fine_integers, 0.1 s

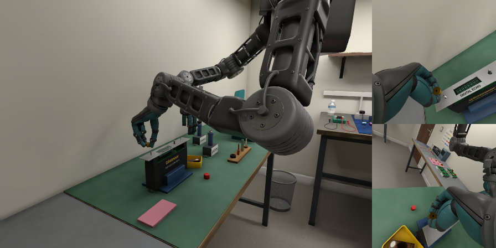R 366 -39 180, 0 0 -100, -43 90 0, 15, tips 14 31 124, 24 60 125, 6 61 125, -10 43 56. L 463 162 184, 0 0 -100, -98 22 0, 13, tips 16 -31 124, 24 -62 126, 6 -56 125, -10 -43 56. Base. Camera 125 817 432, 28 -93 -24, -96 -29 -1
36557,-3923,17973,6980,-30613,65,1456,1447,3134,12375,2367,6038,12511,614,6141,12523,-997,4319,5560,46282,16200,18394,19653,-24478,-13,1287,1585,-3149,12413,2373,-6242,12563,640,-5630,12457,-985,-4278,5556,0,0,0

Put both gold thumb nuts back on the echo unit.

39051,-3156,18373,10660,-29539,68,17,1545,4715,11882,2203,5333,12210,587,5306,12187,-996,4327,5563,45728,15474,18394,20207,-24072,-136,0,1685,-4849,11913,2259,-5126,12229,540,-5230,12357,-983,-4282,5549,-1,-3,0
